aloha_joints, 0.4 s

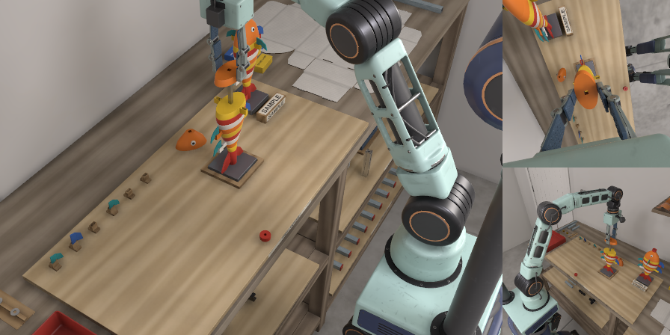R joints -2 27 -23 68 9 87 72, 554 -120 320, 0 -1 -100, -100 1 0, 49. Torso joints 354. Base. Camera -76 821 1121, 37 -61 -70, -85 -52 0
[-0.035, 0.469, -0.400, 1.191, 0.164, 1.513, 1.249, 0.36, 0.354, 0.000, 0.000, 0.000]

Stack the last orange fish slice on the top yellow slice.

[-0.042, 0.470, -0.397, 1.278, 0.165, 1.426, 1.245, 0.33, 0.354, 0.000, 0.000, 0.000]
